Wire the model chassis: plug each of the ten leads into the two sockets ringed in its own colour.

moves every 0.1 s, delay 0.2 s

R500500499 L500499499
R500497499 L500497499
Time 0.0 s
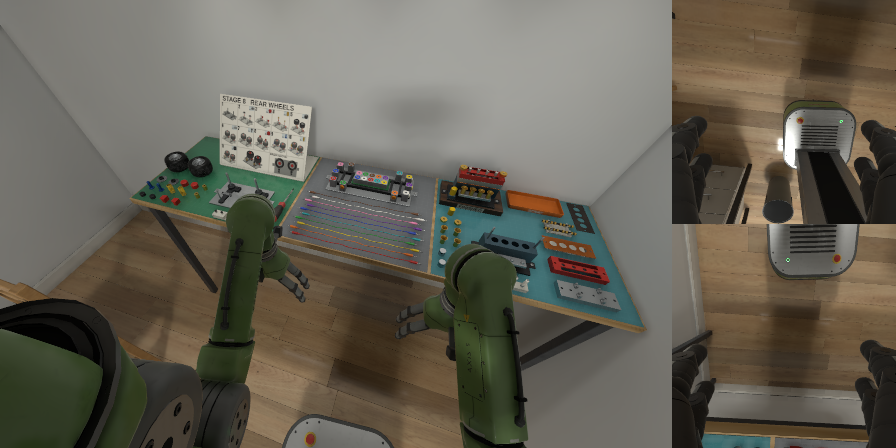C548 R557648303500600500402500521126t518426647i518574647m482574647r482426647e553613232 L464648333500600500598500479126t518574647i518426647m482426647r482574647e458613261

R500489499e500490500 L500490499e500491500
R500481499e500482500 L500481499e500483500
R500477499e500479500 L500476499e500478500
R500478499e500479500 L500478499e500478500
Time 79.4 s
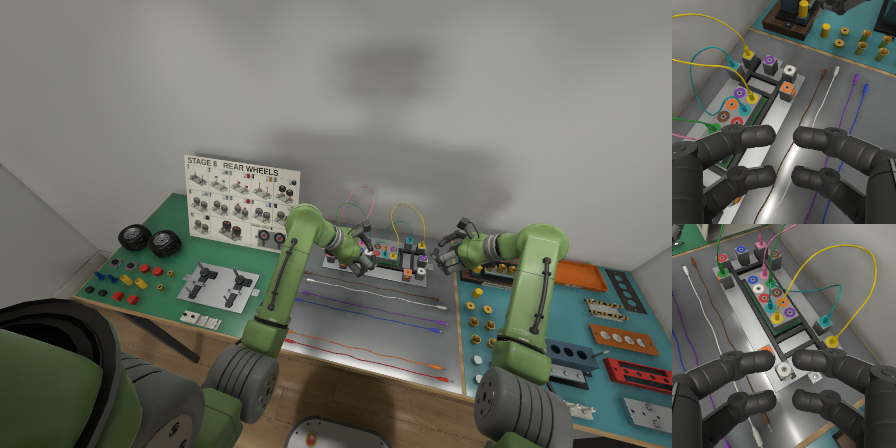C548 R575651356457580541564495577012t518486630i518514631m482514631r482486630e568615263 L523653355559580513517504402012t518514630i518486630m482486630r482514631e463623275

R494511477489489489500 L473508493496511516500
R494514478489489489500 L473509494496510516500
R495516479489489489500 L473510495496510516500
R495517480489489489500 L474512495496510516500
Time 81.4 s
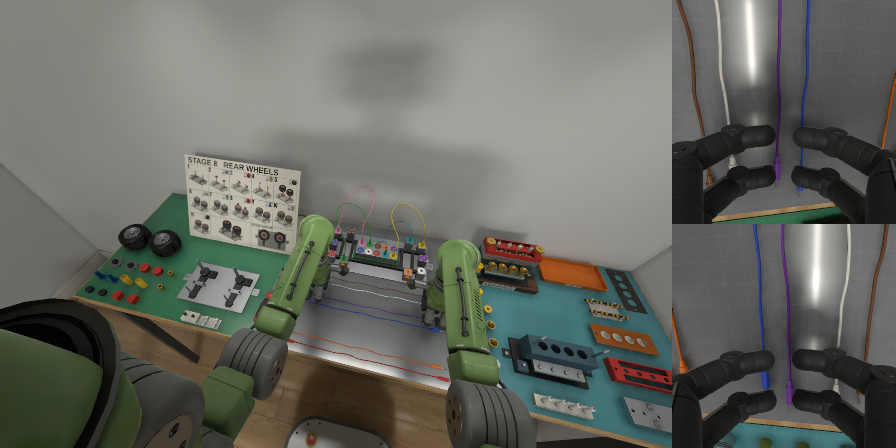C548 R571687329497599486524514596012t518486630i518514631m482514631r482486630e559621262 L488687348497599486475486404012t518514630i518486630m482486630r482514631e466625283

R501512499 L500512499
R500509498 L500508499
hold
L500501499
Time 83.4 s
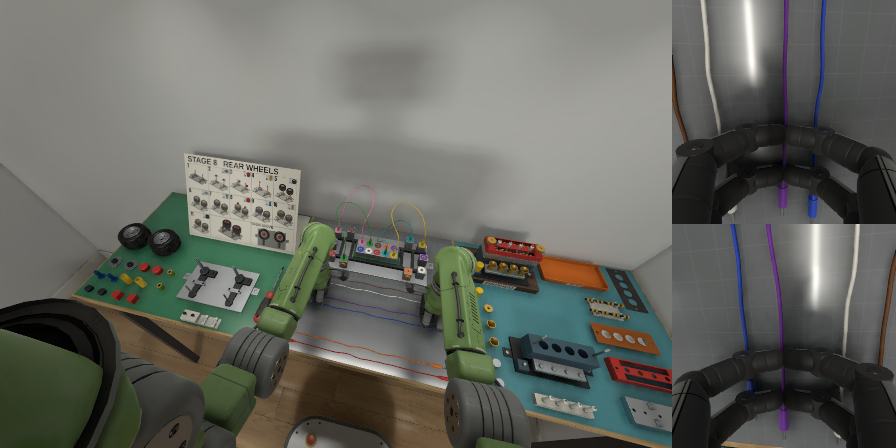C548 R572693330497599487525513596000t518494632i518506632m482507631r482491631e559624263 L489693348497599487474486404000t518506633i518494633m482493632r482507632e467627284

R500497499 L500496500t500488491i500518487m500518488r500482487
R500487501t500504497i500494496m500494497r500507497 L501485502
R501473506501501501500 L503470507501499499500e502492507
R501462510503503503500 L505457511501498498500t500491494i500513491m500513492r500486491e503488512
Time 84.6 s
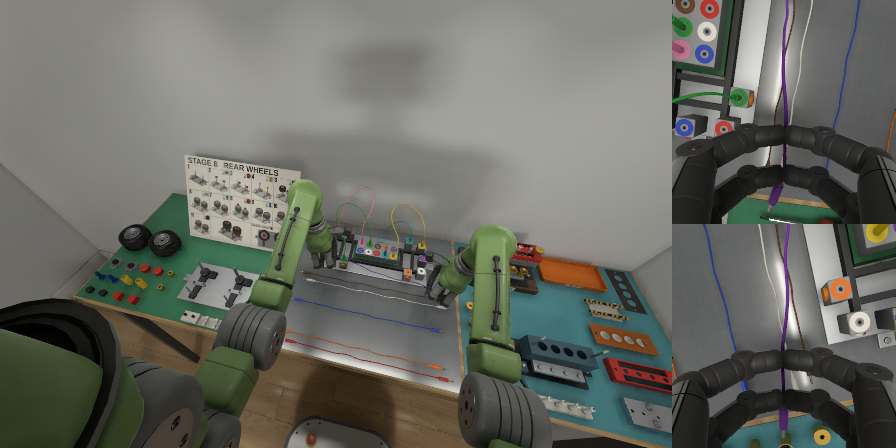C548 R572668342476596512546500589000t518493631i518505631m482506631r482492631e563617262 L499661364526597498496499400000t518506632i518495632m482493631r482506632e466617292

R501484516510510510500 L519486522505489486500i500511493m500511494r500489493
R502486518510510509500 L520488522505488486500t500491494i500512492m500512493r500487492
R501487518510510509500 L521489520505488486500t500490493i500514490m500514491r500486490
R501488518510510509500 L522490518505488486500i500515489m500515490r500484489
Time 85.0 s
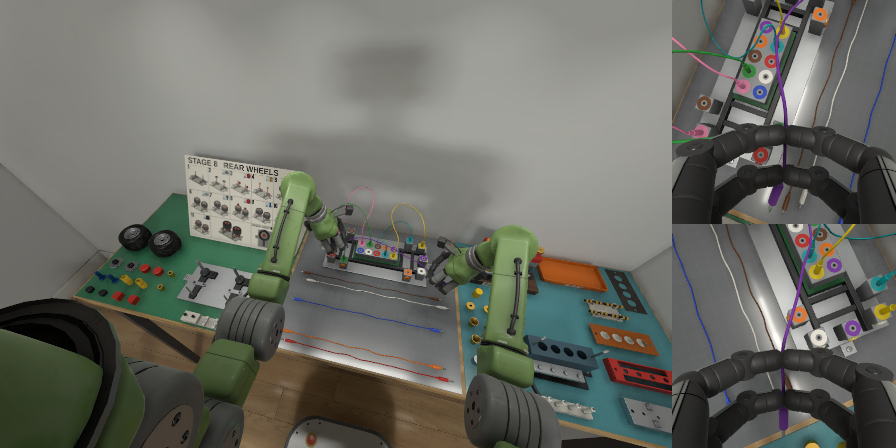C548 R573661350466589530559496581000t518493631i518505631m482506631r482492631e565617261 L508655375544589510514505401000t518506632i518495632m482493631r482506632e465617295

R501490518510510509500 L524491515506488486500t500489492i500517488m500517489r500483488
R501490519510511509500 L526493513506488486500t500488491m500517488r500482487
R501491519510511509500 L527495511505488486500
R500492519510510509500 L528495510505488486500
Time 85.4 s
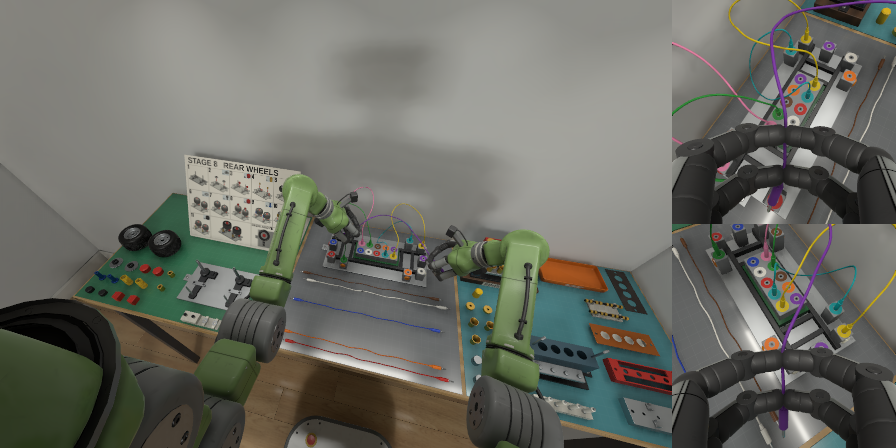C548 R573656360460578548571494570000t518493631i518505631m482506631r482492631e566618260 L519651383558577526532507406000t518506632i518495632m482494631r482506632e466620293

R501492519511510509500 L529496507505488486500r500482488
R501492519511510509500 L529498505506488486500
R501492519510511509500 L531500503506488486500
R502492520510511509500 L536501502505489486500
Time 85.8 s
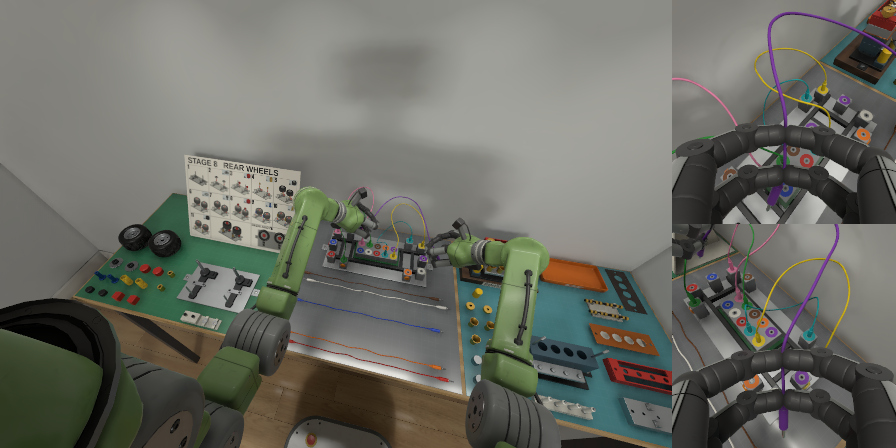C548 R574652369459564565582495557000t518493631i518505631m482506631r482492631e566621259 L531648388566562542550505414000t518506632i518495632m482494631r482506632e468624289

R504493524509510508500 L541507501504491489500
R508493530508508507500 L546515501503493493500
R510505526506506505500 L544525501502496496500
R510525514 L535535500
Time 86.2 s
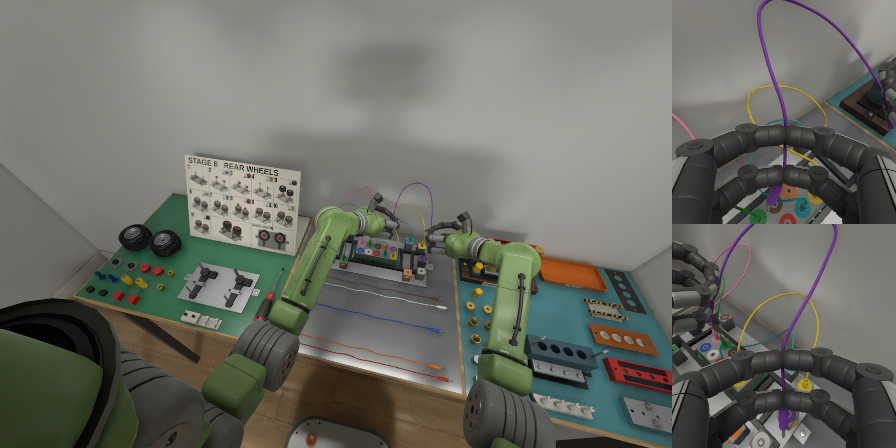C548 R576649381462550578590499545000t518493631i518505631m482506631r482492631e567623262 L549651390569549554562500421000t518506632i518495632m482494631r482506632e473627287

R506533503 L522536499
R502525499 L511527498
R499513498 L503516497
Lt500490493i500515490m500515491r500484490
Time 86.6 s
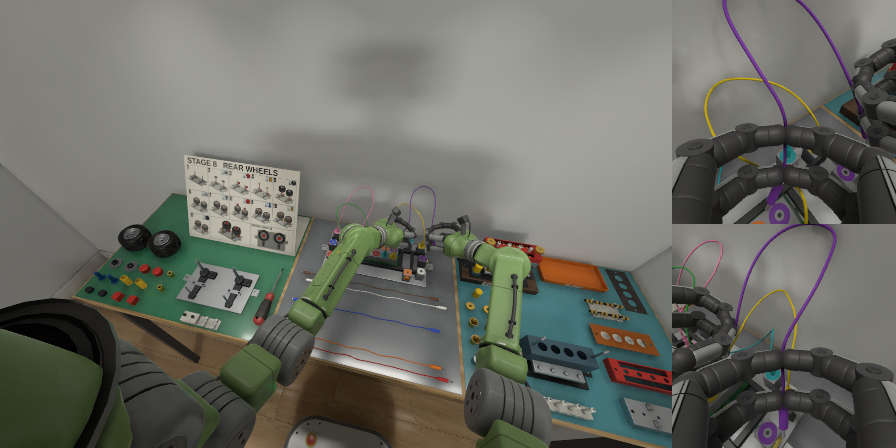C548 R579660384463547580591500542000t518493631i518505631m482506631r482492631e568625264 L560664390569547555563500422000t518506632i518495632m482494631r482506632e477628289

R499500498 Lt500493495i500511493m500510494r500489493
Lt500494496i500509494m500509495r500490494
hold
hold
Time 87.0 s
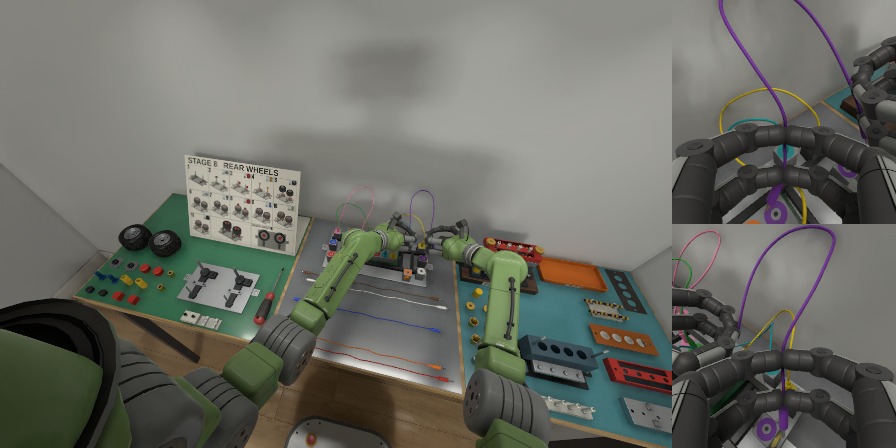C548 R579661384463547580591500542000t518493631i518505631m482506631r482492631e569626265 L560666390569547555563500422000t518506632i518495632m482494632r482506632e478628289

hold
hold
L501502495
L503504492
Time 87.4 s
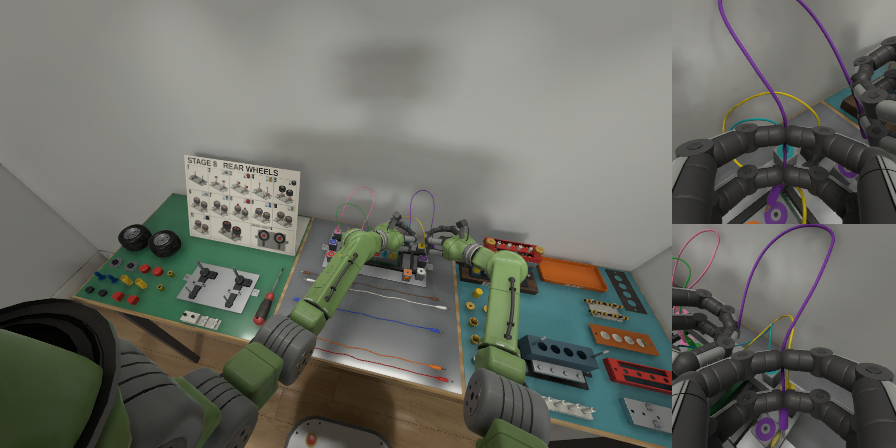C548 R579661384463547580591500542000t518493631i518505631m482506631r482492631e568626265 L560666390569547555563500422000t518506632i518495632m482493632r482506632e478628289

L503505494
L501504498
L500504499
L499504499
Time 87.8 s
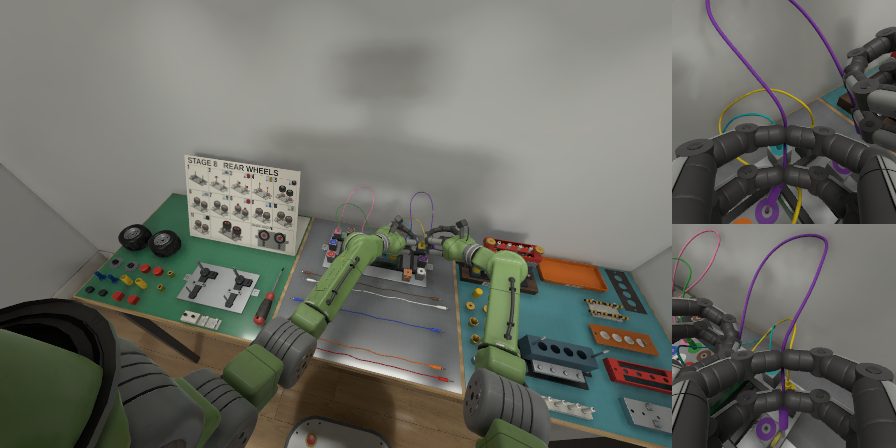C548 R579661384463547580591500542000t518493631i518505631m482506631r482492631e569626265 L561668389569547555563500422000t518506632i518495632m482493632r482506632e478629288

L498503499
L497502499
L494501499i500509495m500509495r500491494
L491501498t500495496i500508495m500507496r500492495
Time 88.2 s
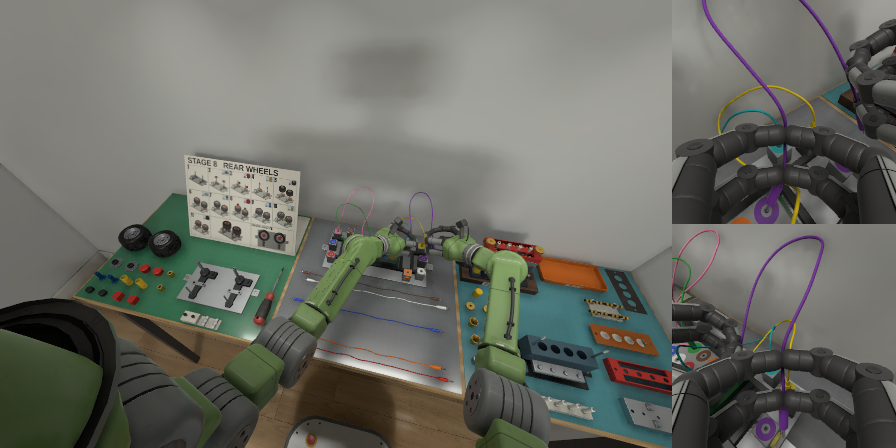C548 R579661384463547580591500542000t518493631i518505631m482506631r482492631e569626265 L561670389569547555563500422000t518506632i518495632m482493632r482506632e478629288

L488501498
L488503499
L489506499
L492508499
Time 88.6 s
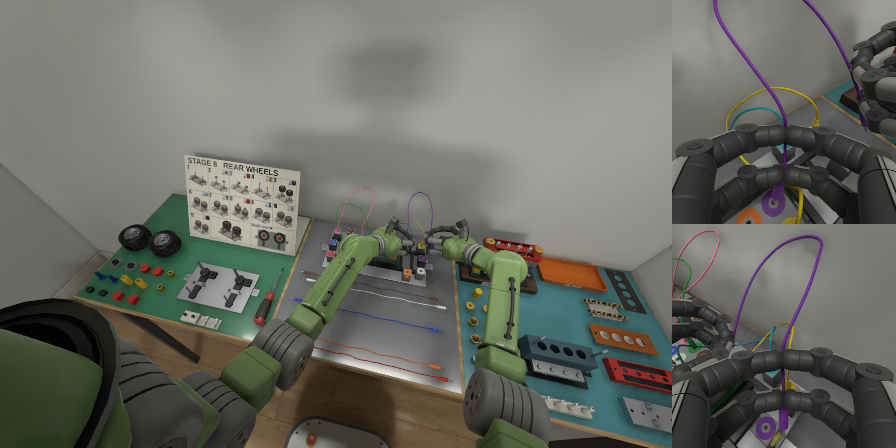C548 R579661385463547580591500542000t518493631i518505631m482506631r482492631e568626265 L558669389569547556563500422000t518506632i518495632m482494632r482506632e476630288

L495512498
L497514497
L497517496
R499500500 L498518496
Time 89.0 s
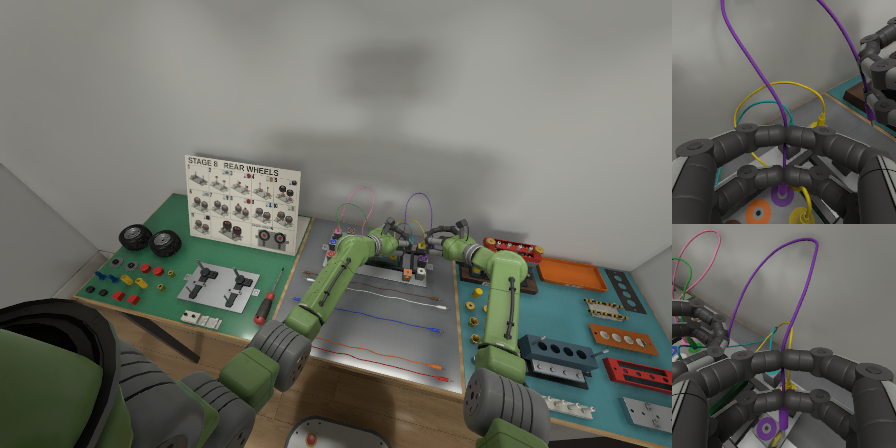C548 R579661385463547580591500542000t518493631i518505631m482506631r482492631e569626265 L556670389569546556563500422000t518506632i518495632m482493631r482506632e476631288

L499515497
L498516497
hold
L498516496
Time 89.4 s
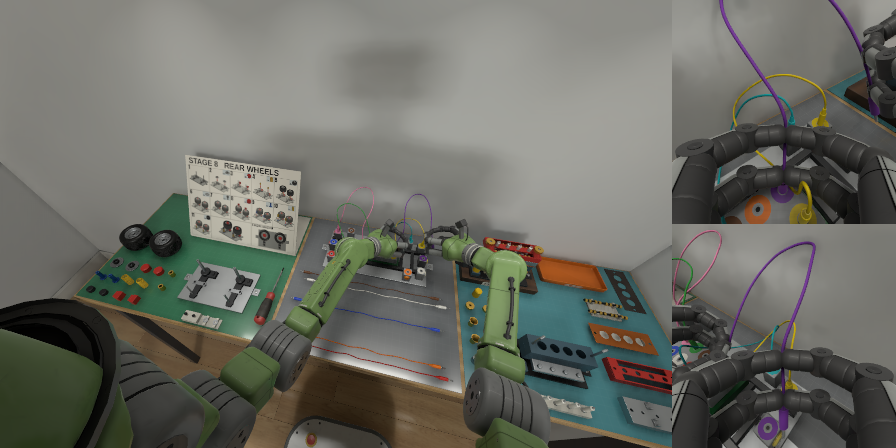C548 R579661385463547580591500542000t518493631i518505631m482506631r482492631e569626266 L556672390569546556563501422000t518506632i518495632m482493630r482507631e476631289

hold
hold
L498510496t500496497i500506496m500506498r500493497
L498505496t500500498i500500498m500501499r500499498
L499501497t500506499i500494499m500495500r500505499
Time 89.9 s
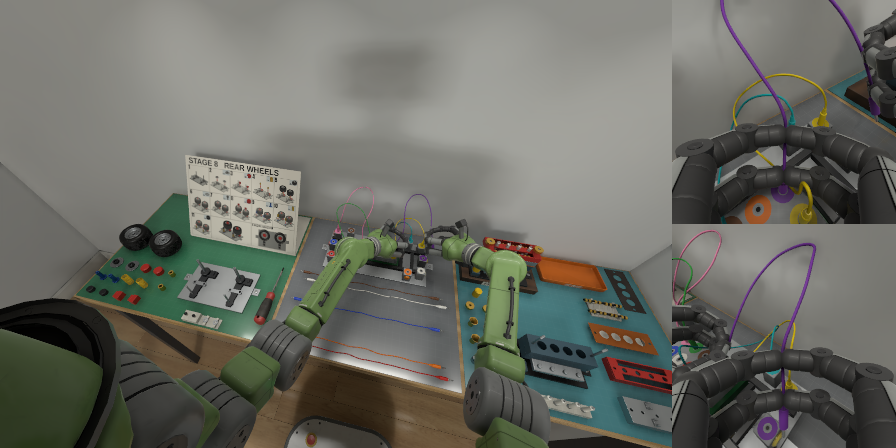C548 R579661385463547580591500542000t518493631i518505631m482506631r482492631e569626266 L556672390569546556563501422000t518506632i518495632m482493630r482507631e476631288

L499499497t500507499i500492499m500493500r500507499
L499497497t500506500i500492500m500493500r500508500
L499494498i500495500r500506500
L497492496i500498500m500498500r500504500
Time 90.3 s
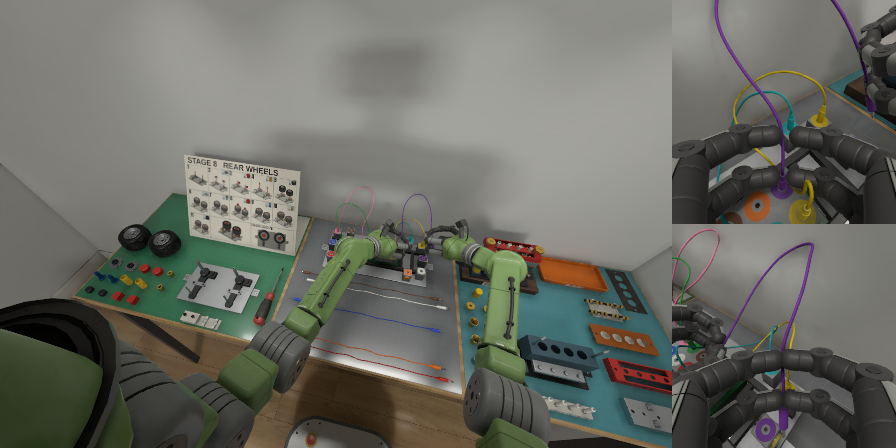C548 R579661384463548580591500542000t518493631i518505631m482506631r482492631e568626264 L555672388568548555563500422007t518512631i518489630m482488630r482511630e475631286

L494489494
L493487494
L494487495
L496492497
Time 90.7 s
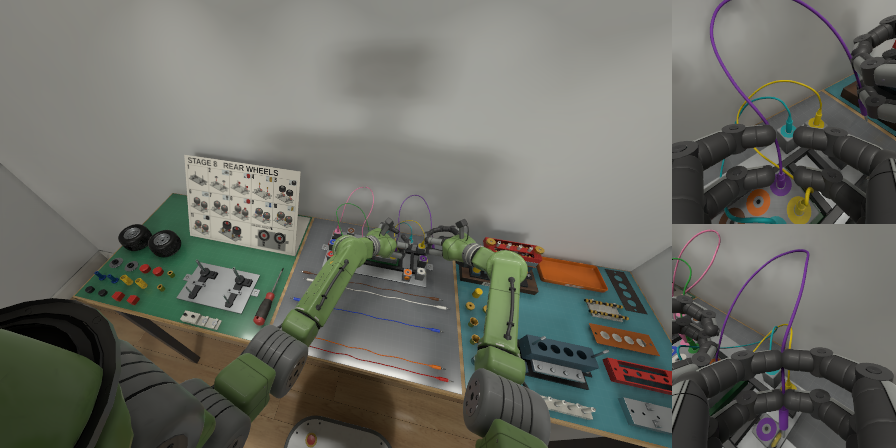C548 R579661384463547580591500542000t518493631i518505631m482506631r482492631e568626265 L554667387569547555563500422012t518514631i518486631m482486630r482516631e474631284

Lr500499500
Lr500498500
L499499499
Lr500498500
L499498499r500498500
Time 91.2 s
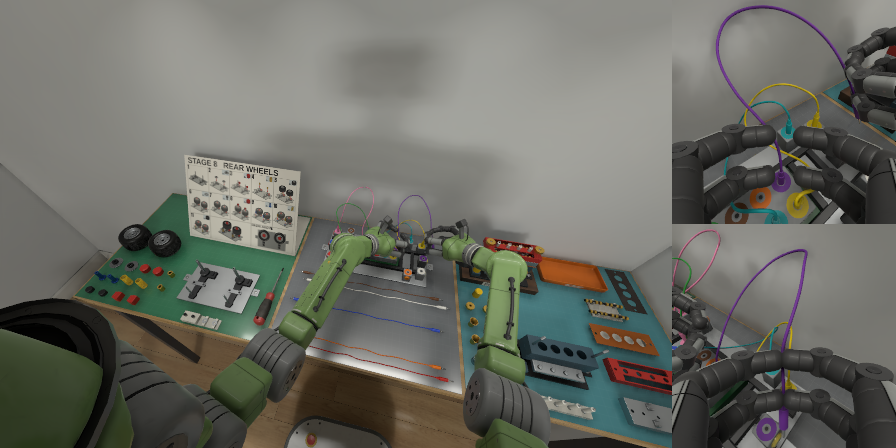C548 R579661384463547580591500542000t518493631i518505631m482506631r482492631e568626265 L553665386569547555563500422012t518514631i518486631m482486630r482515631e473631283

R495500499 L497491497
R491502500501500500500 L494481495e496502496
R487506501 L490471492
R485511501 L488464491
R489510500500500501500 L491469492
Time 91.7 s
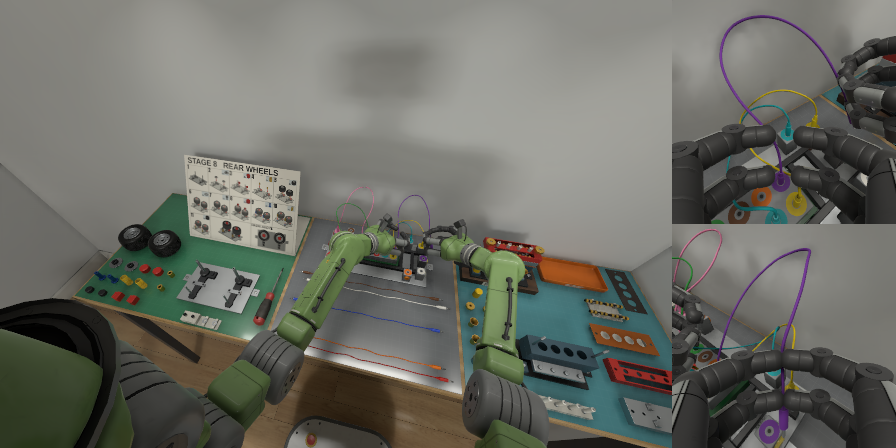C548 R577661385463547580591499542000t518493631i518505631m482506631r482492631e567626264 L551659385569547555563500422012t518514631i518486631m482486630r482514631e471631281

R494508500 L494480494
R497504500 L497490497
L499497499
R500499499
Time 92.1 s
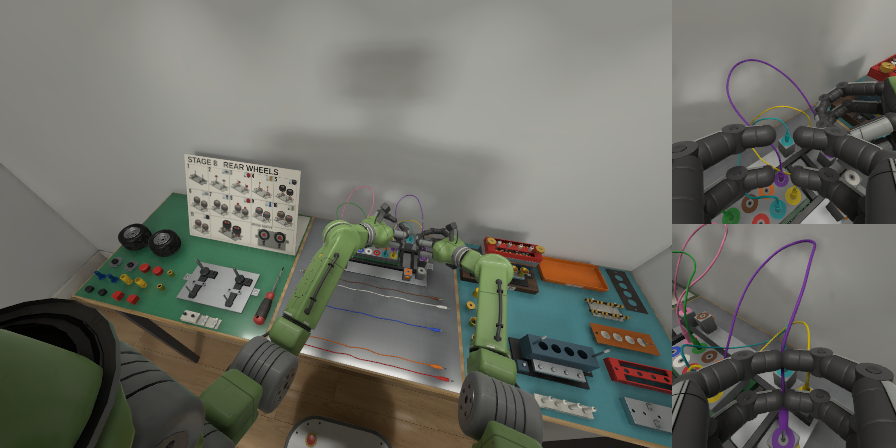C548 R573666386462547580591501542000t518493631i518505631m482506631r482492631e567627264 L548648382569547556563500422012t518514631i518486631m482486630r482514631e470630279

hold
hold
hold
hold
L499499499
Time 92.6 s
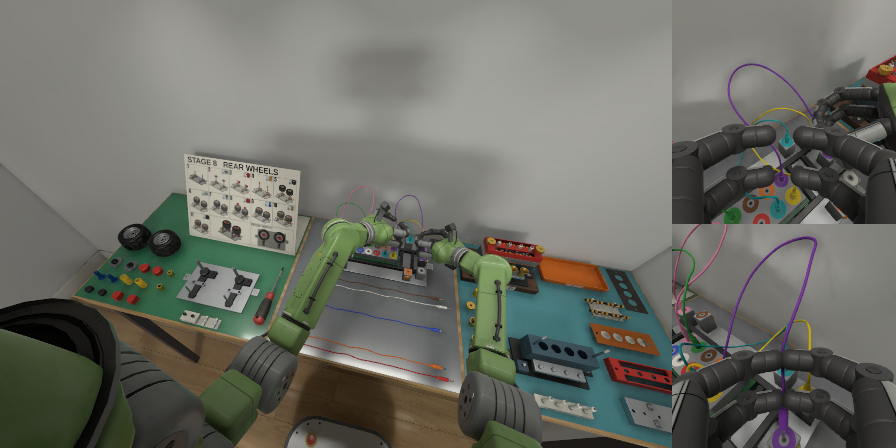C548 R573666385462547580591500542000t518493631i518505631m482506631r482492631e566627264 L548648382569547555563500422012t518514631i518486631m482486630r482514631e470630279

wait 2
R499503499
R499506499
R500506499 L499499499
R500504499
R500503498
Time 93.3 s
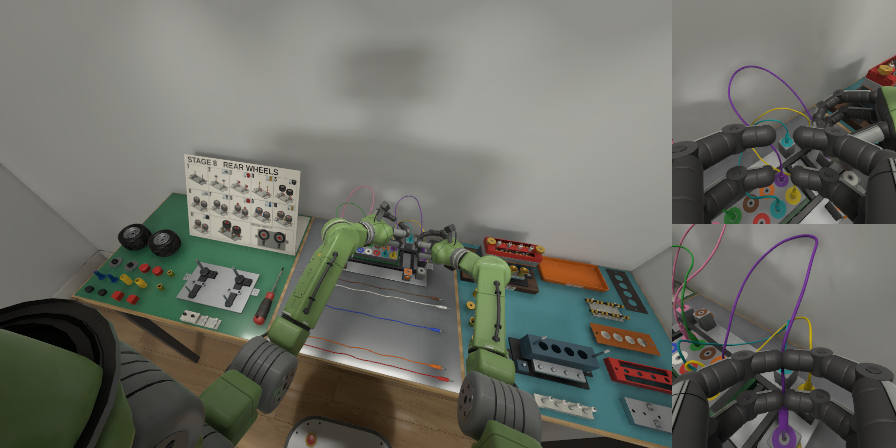C548 R573667385462547580591500542000t518493631i518505631m482506631r482492631e567628264 L548648382569547555563500422012t518514631i518486631m482486630r482514631e470630279

R500502497
R500501495
R501501492t500505497i500493496m500493496r500507496
R502501490i500492495m500492495r500508495
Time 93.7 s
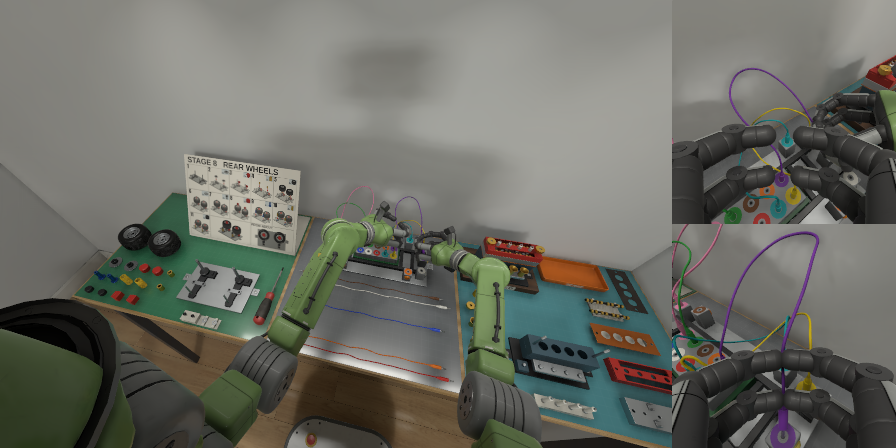C548 R573668385462546580591500542000t518493631i518505631m482506631r482492631e567628264 L548648382569547555563500422012t518514631i518486631m482486630r482514631e470630279

R503503490t500506497m500491495r500509495
R502505491t500507496i500491494m500490494r500510494
R501508493i500490494m500489494
R500511494t500507495i500489493m500488493r500511493
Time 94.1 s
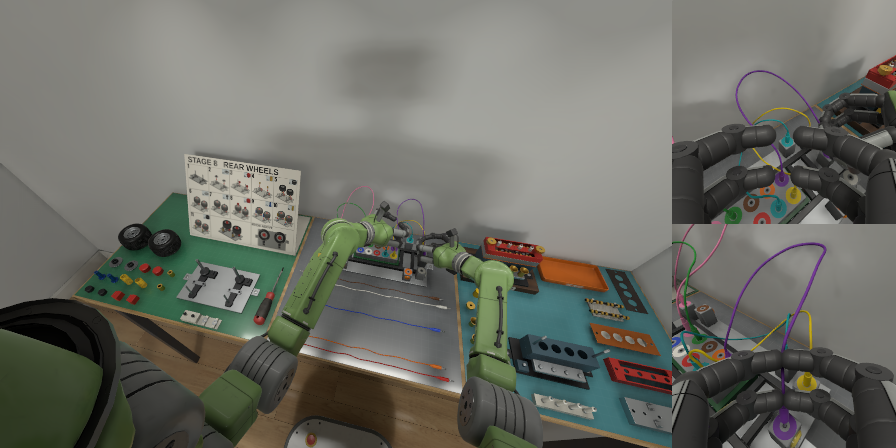C548 R574668383463546580591500542000t518493631i518505631m482506631r482492631e567629262 L548648382569547555563500422012t518514631i518486631m482486630r482514631e470630279

R500515495t500508494i500488492r500512492
R499517496i500487492m500487492r500513492
R498519496t500509494i500487491m500486492
R498519495i500486490m500486491r500514491
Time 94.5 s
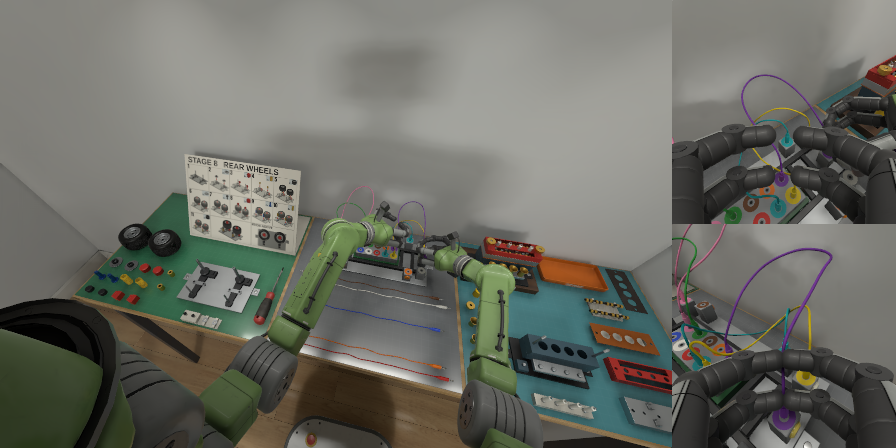C548 R575669382463545581591500542000t518494631i518505631m482506631r482492631e567629262 L548648383569547555563500422012t518514631i518486631m482486630r482514631e470630280

R499516496t500510493i500485490m500485491r500515491
Ri500484489m500484490r500516490
R498516496t500511492
hold
hold
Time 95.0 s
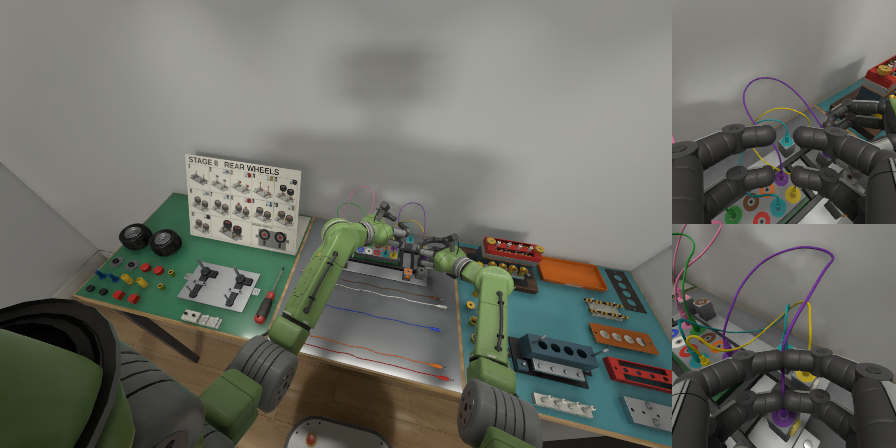C548 R576671382463545581591499542000t518494631i518505631m482506630r482492630e567630263 L548648383569547555563500422012t518514631i518486631m482486630r482514631e471630281

R498510496t500509493i500486490m500486491r500515491
R498505496t500503496i500495495m500495496r500507496
R498501497t500495499i500505499m500504500r500497500
R499498497t500493500i500509500m500508501r500494501
R499497497t500492501i500510501m500509501r500493501
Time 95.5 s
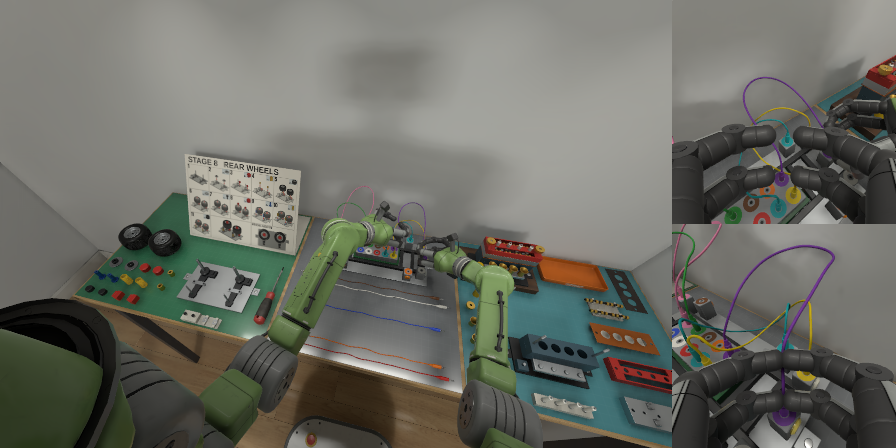C548 R575670381463547580591500542000t518493630i518506630m482507630r482492630e566629261 L548648383569547555563500422012t518514631i518486631m482486630r482514631e470629280

R499495498t500496501i500506501
R500492496i500502500m500502500r500498500
R502489493
R502487492
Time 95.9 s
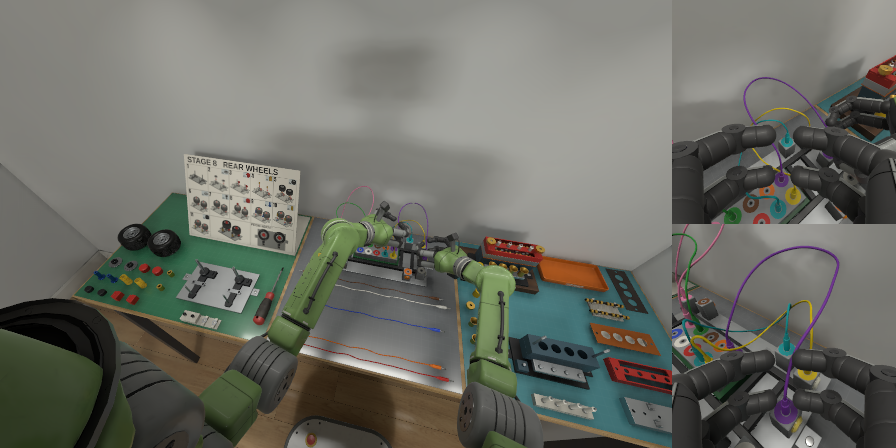C548 R575669380463547580591500542012t518486631i518514631m482515631r482486631e566629260 L548648382569547555563500422012t518514631i518486631m482486630r482514631e470630279

R502487493
R501492495
hold
hold
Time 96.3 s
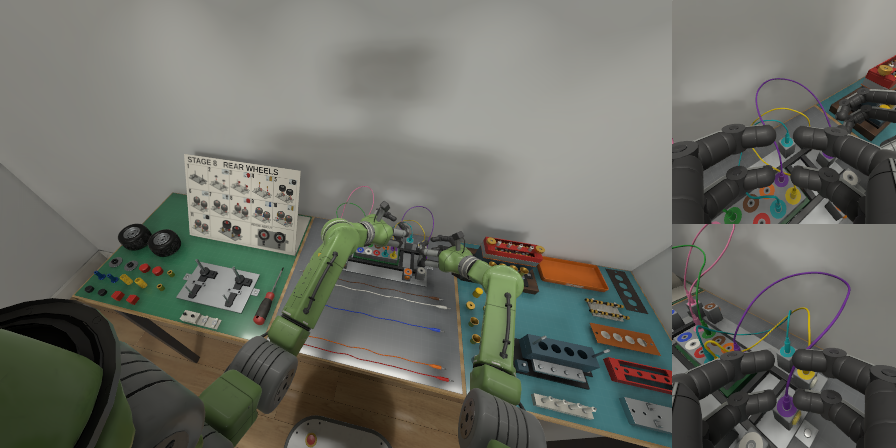C548 R576664377463547580591500542012t518486631i518514631m482514631r482486631e565629258 L548648382569547555563500422012t518514631i518486631m482486630r482514631e470630279

hold
hold
R501490495 L493499491
R502479488 L485500482500501501500
R500471475 L477501474499504504500
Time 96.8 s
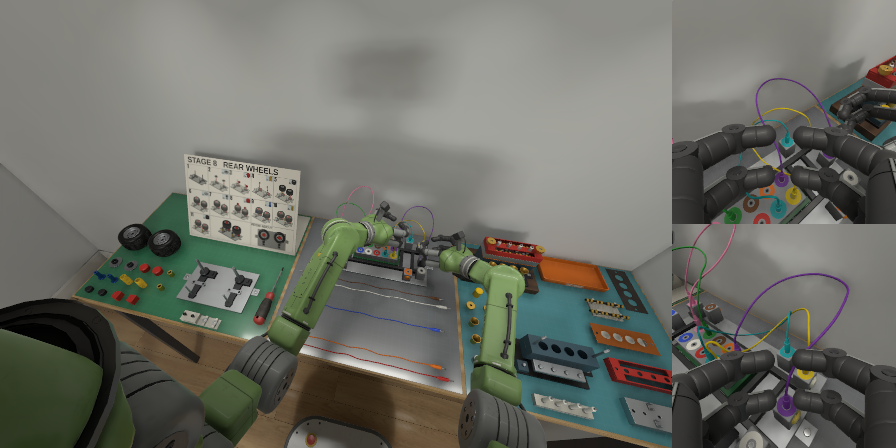C548 R576663376462547580591501542012t518486631i518514630m482514631r482486631e565628257 L547648381569547555563500422012t518514631i518486631m482486630r482514631e469630278

R497469464500499499500 L472500469498506507500
R495475461496496496500 L472500468496508510500
R493483463493492493500 L475501472496510511500
R493490469491489491500 L478502476495511512500
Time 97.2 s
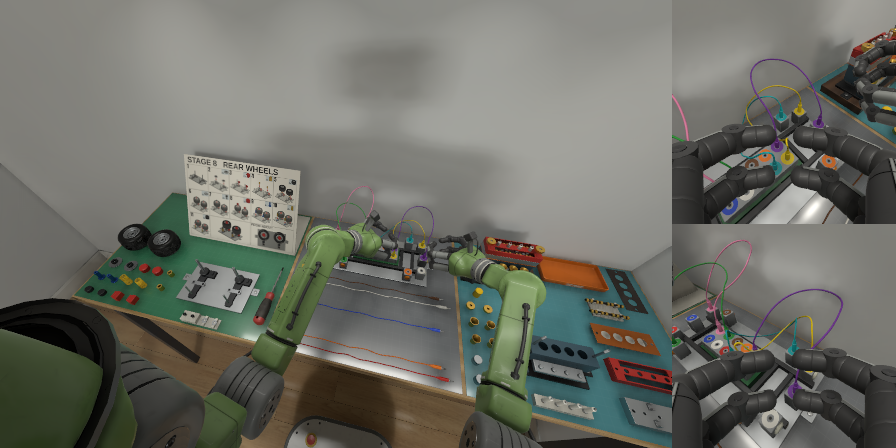C548 R576651364462549578590499544012t518486631i518514630m482514631r482486631e562627248 L536648369568555549556504417012t518514631i518486631m482486630r482514631e464631270

R493496475489488491500 L478503478495511513500
R493498478489488490500 L478503478495511513500
R492498477489488490500 L478502477495511512500
R492498476489488490500 L477501476495510512500
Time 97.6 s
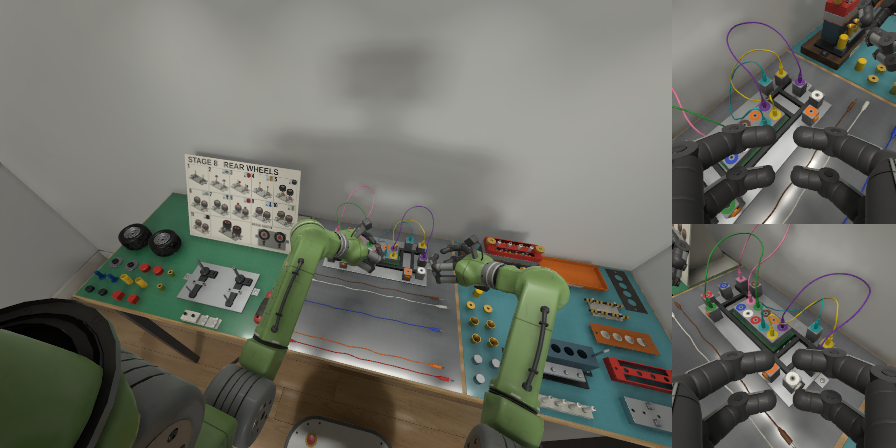C548 R573649353459563566583495556012t518486631i518514630m482514631r482486631e561624246 L528650360564568536544507410012t518514631i518486631m482486630r482514631e462629268

R492500475489488490500 L476501476496510513500
R492501476489488490500 L476501477496511513500
R491502476489489490500 L476502478495511513500
R492503477489489490500 L475502479495511513500
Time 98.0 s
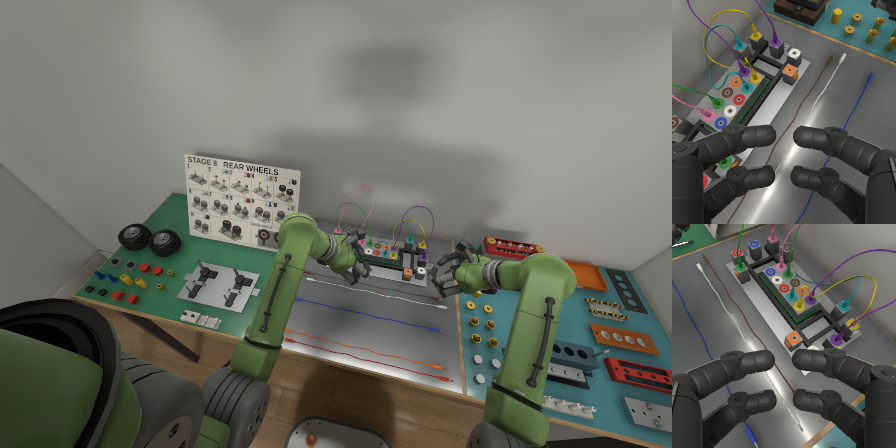C548 R570650341460580546569493572012t518486631i518514630m482514631r482486631e560619246 L517651348554582521526508404012t518514631i518486631m482486630r482514631e461625266

R492505477489488490500e498498502 L475502480495511513500
R492506477489488490500e498499502 L474502479495510513500e500493502
R493507477489489490500e499499502 L474503479495510513500e499493498
R493508476489489490500 L474505480495510512500
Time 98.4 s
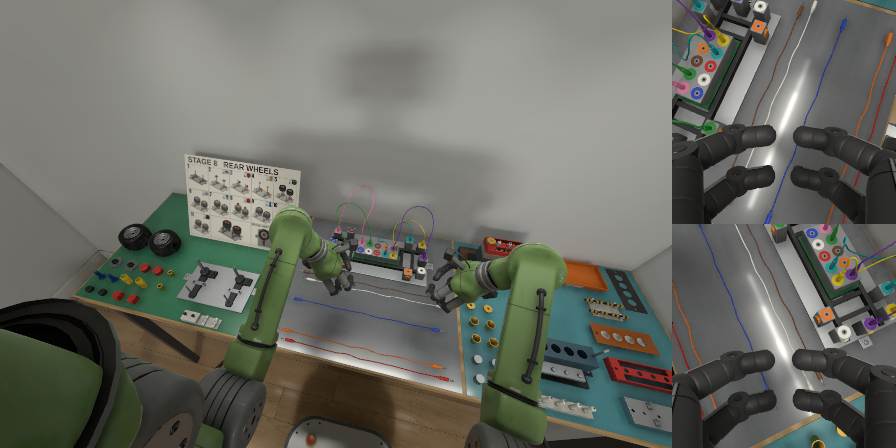C548 R567652330468591526555496583012t518486631i518514630m482514631r482486631e559617246 L505652339540591508510504401012t518514631i518486631m482486630r482514631e460622265

R493509477489489490500 L474508481495511513500
R493512477489489491500 L475512481495511513500
R493513478490488491500 L476515481495510513500
R493515478490489490500 L478519482496510512500
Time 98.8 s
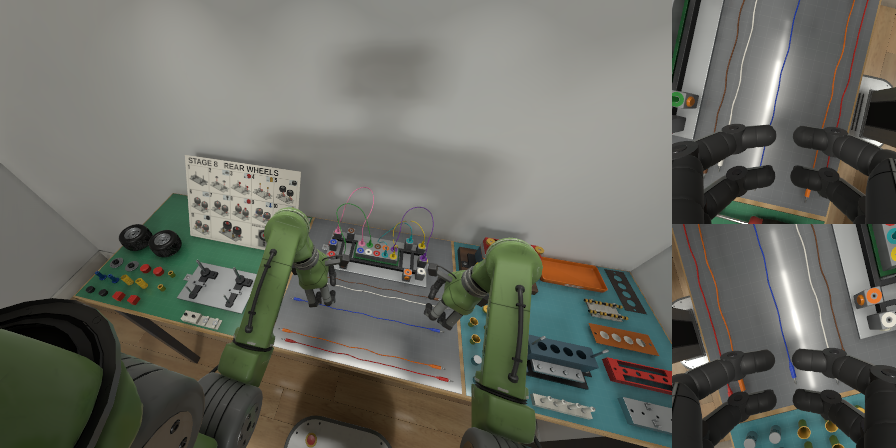C548 R565656322478597509543501590012t518486631i518514630m482514631r482486631e557617245 L495656332525597498496499400012t518514631i518486631m482486630r482514631e460620263

R494518478490489490500 L479523483496510512500
R494526474491491492500 L479529483496509511500
R493533472493493494500 L480533484497508510500e497507489
R493538473496496496500e496514478 L482537486498506507500e496508488
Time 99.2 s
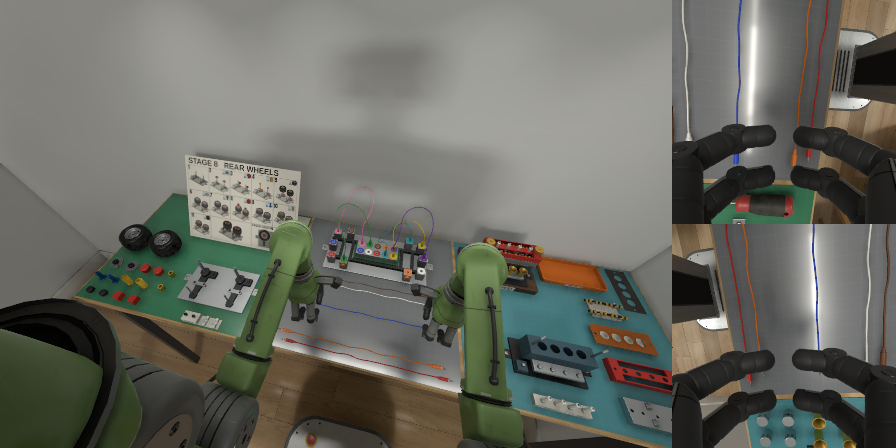C548 R562664312492599492528510595012t518486631i518514630m482514631r482486631e555617243 L485665324507599490482491402012t518514631i518486631m482486630r482514631e459620260

R494538477 L485537488499503504500
R496530484 L489528492
R498519491 L494518496
R499510496 L498509498
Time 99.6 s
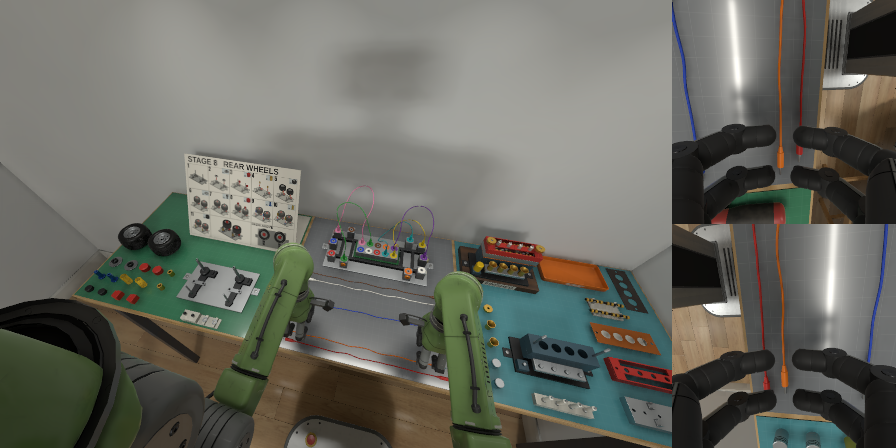C548 R560680301497599487524514596012t518486631i518514630m482514631r482486631e553623233 L477680319497599486476486404012t518514631i518486631m482486630r482514631e457624254

hold
L500500499500500500500
R500499499
R500501499 L500501499
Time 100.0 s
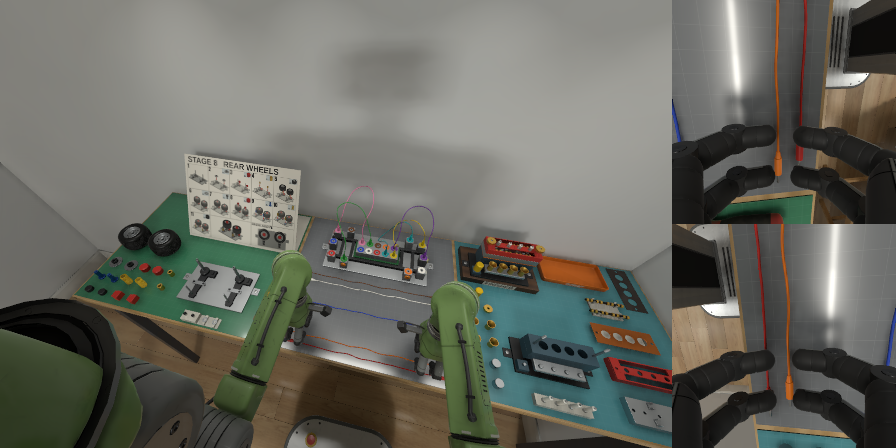C548 R559683300497599487524514596012t518486631i518514630m482514631r482486631e553624231 L477683318497599486476486404012t518514631i518486631m482486630r482514631e457625253

R501510498 L500509500500499500500
R501519498500499500500 L500519500
R501520499 L500521500500499500500
R500517499 L500517500
R500513499 L500512499
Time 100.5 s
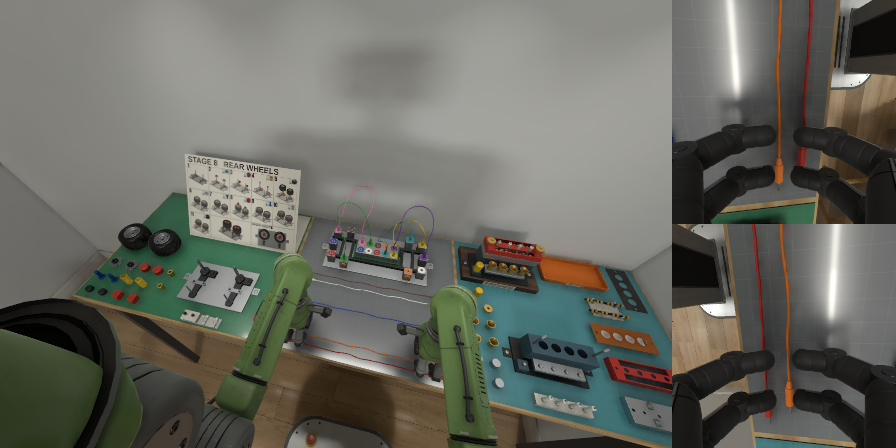C548 R560688299497599486523514596012t518486631i518514630m482514631r482486631e553626231 L477688318497599486477486404012t518514631i518486631m482486630r482514631e457628254

R500509499 L500508499
R500504499 L500504498
Lr500501500
Ri500501501 Lm500501500
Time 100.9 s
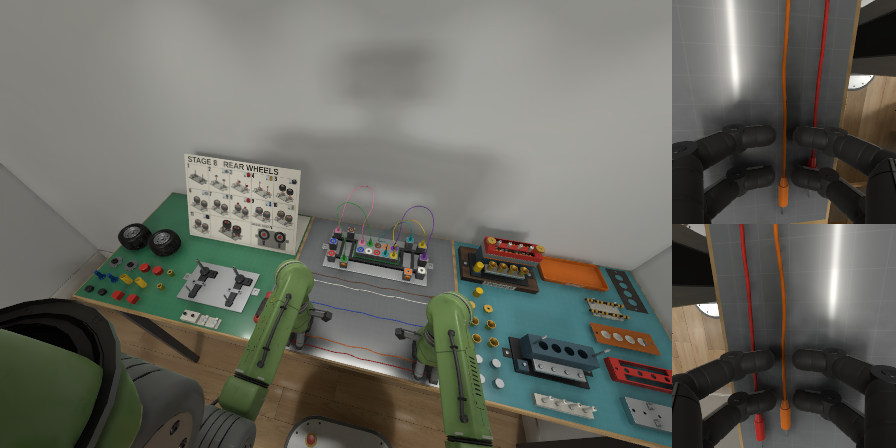C548 R560693300497599487523514596011t518486631i518513630m482513630r482486631e553628231 L477693319497599486477486404012t518514631i518486630m482486630r482513630e457629253

hold
Lm500501501
Ri500501502 Lr500501501
Rt500506500i500496501m500496501r500505500 Lt500495500i500505501m500505501r500496501
